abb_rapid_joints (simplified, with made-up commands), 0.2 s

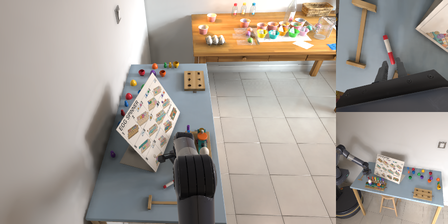R joints -6 45 77 8 61 -123, 546 76 42, -8 11 -99, 82 57 0, 25. Torso joints 417. Base. Camera 16 47 957, 71 7 -70, 6 -100 -5
MoveAbsJ [-5.6,45.2,77.4,8.0,61.3,-123.1], v10, fine, tool0;
g_MoveTo 24.7;
Set_torso [416.6];
Set_base [0.0,0.0,0.0];

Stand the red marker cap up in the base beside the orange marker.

MoveAbsJ [-5.6,47.6,77.8,8.4,59.0,-123.7], v150, fine, tool0;
Set_base [0.0,0.1,0.0];
